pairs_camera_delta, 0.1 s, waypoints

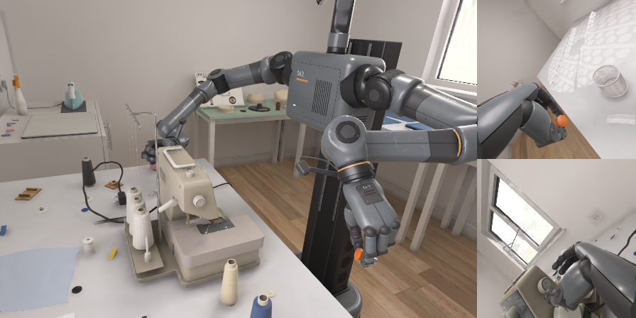R -231 -12 944, 44 37 -82, -88 2 -47, 41, tips 17 18 123, 26 75 124, 6 76 125, -13 40 67. L 233 176 561, 14 92 38, -21 -35 92, 9, tips 16 -25 124, 24 -57 124, 6 -46 63, -14 -43 56. Base. Camera 1312, 6 -92 -38

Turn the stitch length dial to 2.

R: position x=+11 y=-34 z=-1 rotation rx=+0.1 ry=+0.6 rz=-0.2 grip=-8 thumb thumb_x=+0 thumb_y=+4 thumb_z=+0 index index_x=+0 index_y=-4 index_z=+0 middle middle_x=+0 middle_y=-4 middle_z=+0 ring ring_x=+0 ring_y=+0 ring_z=+0 | L: position x=-1 y=+0 z=+0 rotation rx=+0.3 ry=-0.1 rz=+0.3 grip=-9 thumb thumb_x=+2 thumb_y=-13 thumb_z=-2 index index_x=-1 index_y=+11 index_z=-4 middle middle_x=+0 middle_y=+0 middle_z=+0 ring ring_x=+0 ring_y=+0 ring_z=+0 | base forward=+0 left=+0 turn_left=-0.1
